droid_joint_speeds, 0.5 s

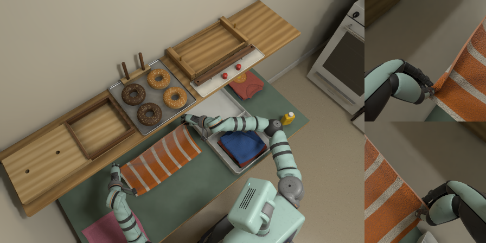R joints 87 56 -57 96 61 -57 66, 692 -95 172, 39 20 -90, 84 32 44, 0, tips 15 35 103, 19 46 105, 3 44 104. L joints 55 46 5 89 79 -78 15, 692 311 175, 43 -21 -88, -82 32 -47, 0, tips 15 -36 103, 18 -48 105, 4 -46 104. Torso joints 145. Base. Camera 187 306 1473, 36 -27 -89, -62 -79 -1

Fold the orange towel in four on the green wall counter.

[0.00, -0.13, -0.03, -0.24, -0.06, 0.09, -0.11, 1.00, 0.000, 0.000, 0.000, 0.000, 0.000, 0.000, 0.000, 0.000, 0.000, 0.10, -0.08, -0.06, -0.23, -0.10, 0.13, -0.16, 1.00, 0.000, 0.000, 0.000, 0.000, 0.000, 0.000, 0.000, 0.000, 0.000, 0.000, 0.000, 0.000, 0.000]
